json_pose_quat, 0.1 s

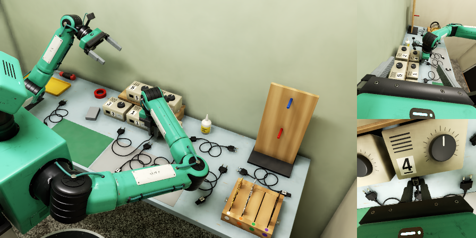R 590 -58 35, 0 0 -100, 21 -98 0, 19. L 607 194 328, 21 -86 -46, -98 -22 -2, 110. Base. Camera -150 -793 1069, 58 46 -67, 64 -77 2
{"right": {"position": [0.590, -0.058, 0.035], "rotation": [0.001, -0.994, -0.106, 0.001], "gripper": 0.019}, "left": {"position": [0.607, 0.194, 0.328], "rotation": [0.317, 0.663, -0.538, 0.412], "gripper": 0.110}, "base": [0.000, 0.000, 0.000]}

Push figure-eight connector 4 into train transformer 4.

{"right": {"position": [0.597, -0.056, 0.035], "rotation": [0.001, -0.994, -0.105, -0.002], "gripper": 0.000}, "left": {"position": [0.608, 0.194, 0.328]}}
